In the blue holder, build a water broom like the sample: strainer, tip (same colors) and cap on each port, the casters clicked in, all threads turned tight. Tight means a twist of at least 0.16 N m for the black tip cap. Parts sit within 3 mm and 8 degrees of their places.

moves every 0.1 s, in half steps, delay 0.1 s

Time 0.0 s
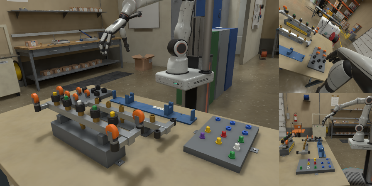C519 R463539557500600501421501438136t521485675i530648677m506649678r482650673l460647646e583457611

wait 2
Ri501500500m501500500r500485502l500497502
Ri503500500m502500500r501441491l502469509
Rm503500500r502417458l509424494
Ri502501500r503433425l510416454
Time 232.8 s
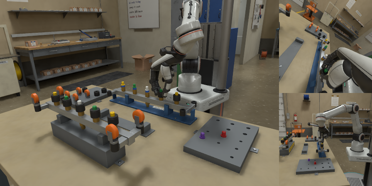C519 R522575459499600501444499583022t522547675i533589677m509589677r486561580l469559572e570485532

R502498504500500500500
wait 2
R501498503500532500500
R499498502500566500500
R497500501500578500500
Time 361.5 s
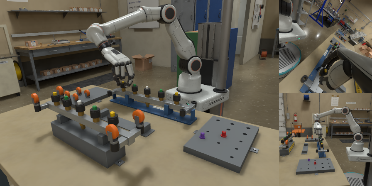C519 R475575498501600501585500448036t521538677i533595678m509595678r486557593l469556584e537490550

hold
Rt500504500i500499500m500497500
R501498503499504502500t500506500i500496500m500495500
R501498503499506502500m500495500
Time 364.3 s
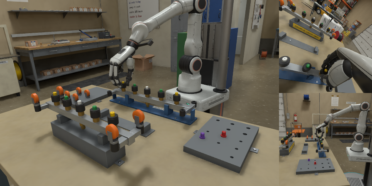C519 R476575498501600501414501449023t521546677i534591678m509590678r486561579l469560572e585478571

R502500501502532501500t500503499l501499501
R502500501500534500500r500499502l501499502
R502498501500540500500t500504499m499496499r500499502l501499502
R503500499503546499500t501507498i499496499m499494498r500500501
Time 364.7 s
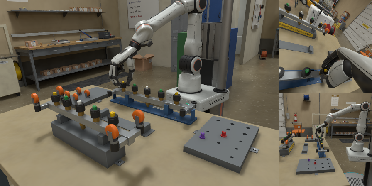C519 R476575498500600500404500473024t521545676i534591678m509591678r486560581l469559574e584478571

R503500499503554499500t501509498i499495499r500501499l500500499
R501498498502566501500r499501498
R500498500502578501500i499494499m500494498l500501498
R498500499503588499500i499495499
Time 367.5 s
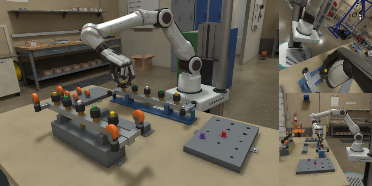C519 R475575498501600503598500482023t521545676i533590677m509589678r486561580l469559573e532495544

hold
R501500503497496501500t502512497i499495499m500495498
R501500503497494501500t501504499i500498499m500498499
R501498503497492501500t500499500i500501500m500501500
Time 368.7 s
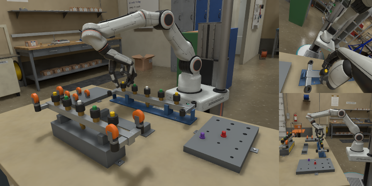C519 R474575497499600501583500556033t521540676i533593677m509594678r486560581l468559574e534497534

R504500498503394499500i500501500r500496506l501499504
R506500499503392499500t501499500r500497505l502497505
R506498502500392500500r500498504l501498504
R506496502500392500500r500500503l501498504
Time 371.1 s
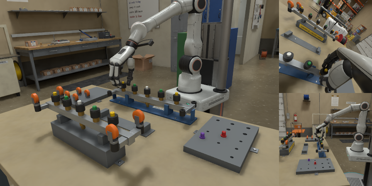C519 R476575498500600502428502431035t522538676i533595678m509595678r486557593l470555585e583478569

R499498502497460498500
R497500501498456499500
R497500501498452499500
R499500502498446499500
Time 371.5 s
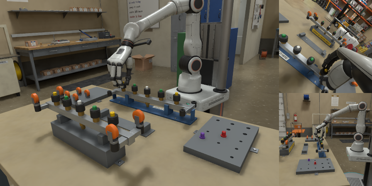C519 R476575498500600502453502412035t522538676i533595678m509595678r486557593l470555585e576477566

R498498503498442499500
R496498502499434497500
R497500501499426497500
R497502501501422496500
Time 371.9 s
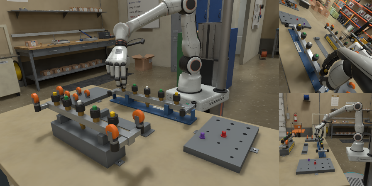C519 R476575498499600501492501400035t522538676i533595678m509595678r486557593l470555585e567478563

R497500501501420496500
R497500501501418496500
R498500499502416497500
R498502499502422497500
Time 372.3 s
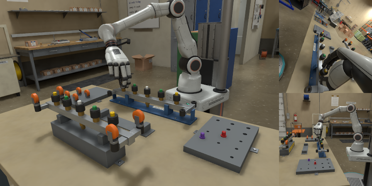C519 R475575498499600501558501418035t522538676i533595678m509595678r486557593l470555585e545485555

R501500498502432497500
R500500500503458495500
hold
hold
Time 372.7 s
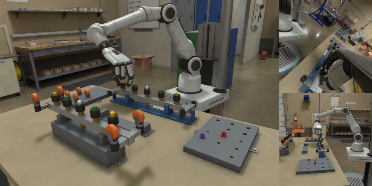C519 R475575498500600500585500448035t522538676i533595678m509595678r486557593l470555585e537490550

hold
R502500501500504500500t500502500i501499500m500497500
R502500501500506500500t500504500i501497500m500495500
R501498503500508500500m500495500
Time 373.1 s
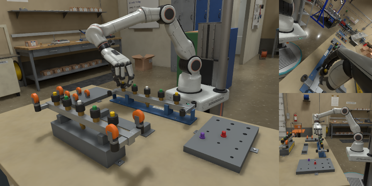C519 R475575498501600501585500447033t522539676i534594678m509593678r486557593l470555585e537490550

R501498503502508501500t500504500i500497500m500496500
R503498502500506500500i500496501m500499500
R503498502499510502500t499500500i499501500m500498499
R502498504499536502500t500504498i499499499m500496498r500501498l501500498
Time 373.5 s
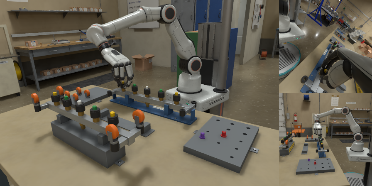C519 R475575498501600502582500443026t522543676i534591678m509590678r486557593l470555585e538490551

R502498504500562500500t501509497i499497498m500494497r500500496l501501496
R502498504499576502500t501512497i499495499m499493498r500500496
R502496504499582502500t502513497i499495499m499492497r500500496l501501496
R504496505498582503500i499494499r500500496l501501497
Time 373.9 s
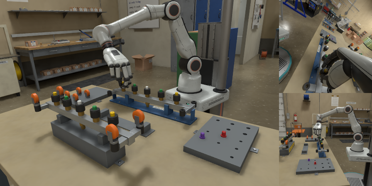C519 R475576498502600503553501415024t521545675i533590677m509590677r486557590l470556581e546485556

R503498502499582504500t501513497m500491497r500501496l501501497
R505496503499580504500i499493498r500501496l500501497
R505496503499574504500r499501496l500501497
R503498502499566504500
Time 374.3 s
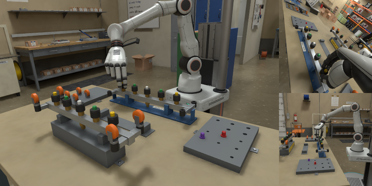C519 R475576498502600502495502400023t522546676i533590678m509590678r486558585l470558577e564479562

R503498502499560504500t501513496r499501497l500501497
R503498502499554504500
R503498502499548504500
R503498502501542503500r500502498l500501499
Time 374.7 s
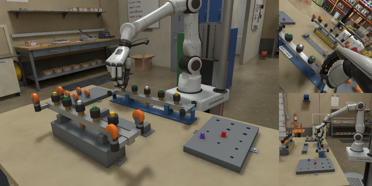C519 R476575498502600501450502413023t522546676i533590677m509590678r486559581l469559573e577477567

R503498502501538503500
R502498501502536501500
R502498501502534501500
R502498501502530501500
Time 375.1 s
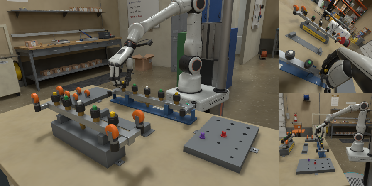C519 R476575498501600501424502435023t522546676i533590677m509590678r486560579l469560572e584478570

R503498502502530501500
R502498501502530501500
R502498501502530501500
R503498502502532501500
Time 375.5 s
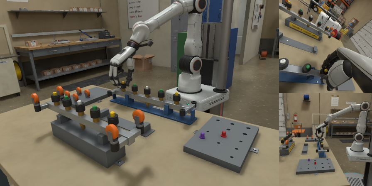C519 R476575498501600501412501452023t522546676i533590677m509590678r486560579l469560572e585478571

R502498501502534501500
R502498501502538501500
R502498501503544499500
R502498501503556499500t499513496m500490496r500501500
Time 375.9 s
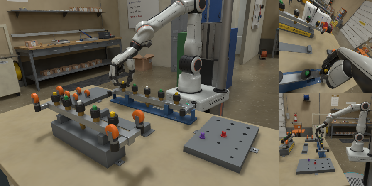C519 R476575498500600500403500476023t522546676i533590677m509590678r486560579l469560572e584478571

R501498498502566501500
R501498498502576501500
R500498500501586498500
R498498499501592498500
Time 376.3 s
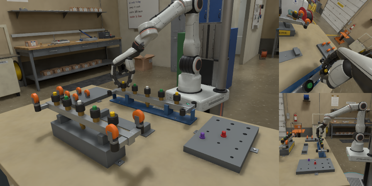C519 R476575497499600500406499533023t521545676i533590677m509589678r486561580l469560572e574478562

R499500497504596498500
R499500497502598497500
R498500499502600497500
R500500500502602497500
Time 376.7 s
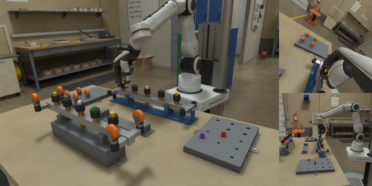C519 R475575497498600500453499588023t521545676i533589677m509589678r486561580l469560572e559483544

R500500500499606497500
R499500502499606497500
R499500502499608497500
R499502502498608496500
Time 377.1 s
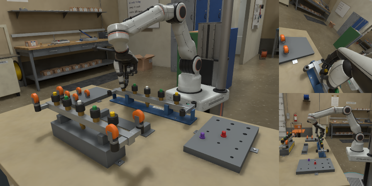C519 R475575497497600502521499598023t520545676i533589677m509589678r486561580l469560572e546491535

R498500503498606496500
R498498503497600498500
R499498504496592499500
R501498503496582499500t502514496
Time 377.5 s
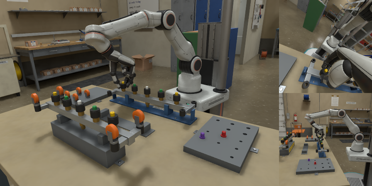C519 R474576497499600503585499553023t520545676i533589677m509589678r486561580l469560572e533498534

R501496503496570499500
R501496503496542499500
hold
hold
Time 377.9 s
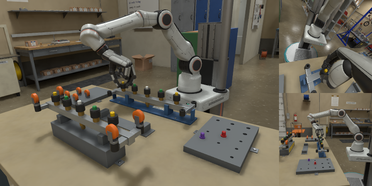C519 R475576498500600504600500506023t520545676i533589677m509589678r486561580l469560572e531497540

hold
R501498503497526501500
R501498503498548499500
R501496503498536499500
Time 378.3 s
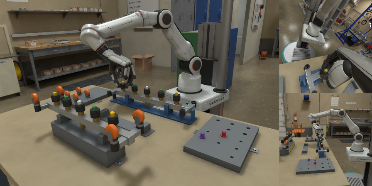C519 R474576498500600502600500498023t521545676i533589677m509589678r486561580l469560572e531496542

hold
R502496501499502502500
hold
hold
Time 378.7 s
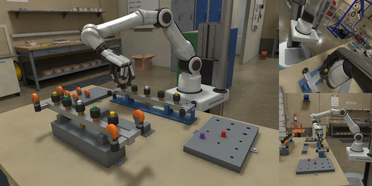C519 R475576498501600502598500482023t521545676i533589677m509589678r486561580l469560572e532495544

R502498501498498499500t502511497i500496499m499493497
R501496503500494500500t501504499i500499500m500498499
R501496503500494500500t500499500i500501500m500501500
R502498501500490500500i500501500m500501500
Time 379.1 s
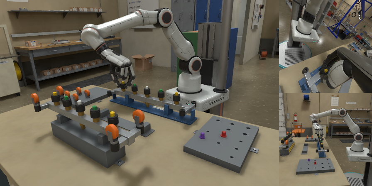C519 R474576498500600502599500484024t521545676i533590678m509590678r486561580l469560572e532495544

R502498501500470500500t499498500i500502500m500502500
R501498498500450500500t500498500i500502500m500502500
R501500498500438500500t500497500m500502500
R503500499500430500500t500498500
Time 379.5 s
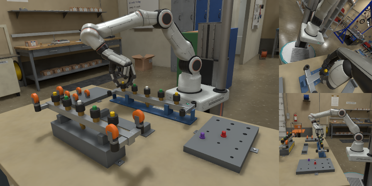C519 R474575498500600501599500511029t521542676i533592678m509593678r486561580l469560572e531497539

R503500499503420499500
R504500498503412499500t500498500i500501500m500502500r500499502l501497504
R504502498503404499500r500497509l500498504
R504500501504398501500i500502501r500498506l500499506
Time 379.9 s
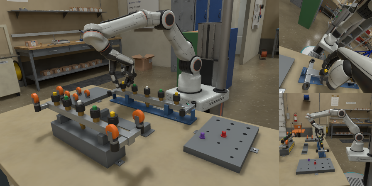C519 R474575497500600500574500567033t521540676i533593678m509595678r486560581l469558575e536496534

R504498501503396502500t501499501l500499503
R504498501502396501500i500501500r500500503l501500502
R504498501502396501500l502498505
R504498501502396501500r500500503
